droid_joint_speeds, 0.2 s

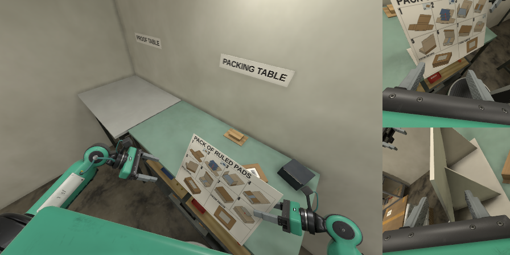R joints -21 16 16 132 82 -89 150, 344 -202 1082, 22 86 -46, 74 -46 -50, 70. L joints -14 44 8 135 -92 73 -44, 382 223 1145, 23 -78 -58, -96 -28 1, 80. Torso joints 857. Base. Camera 133 18 1652, 71 15 -69, 21 -98 0

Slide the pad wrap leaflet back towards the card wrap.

[0.00, 0.04, 0.07, 0.01, 0.08, -0.03, 0.02, 0.37, 0.01, 0.00, -0.01, 0.00, 0.00, 0.00, 0.00, 0.27, 0.000, 0.000, 0.000, 0.00]
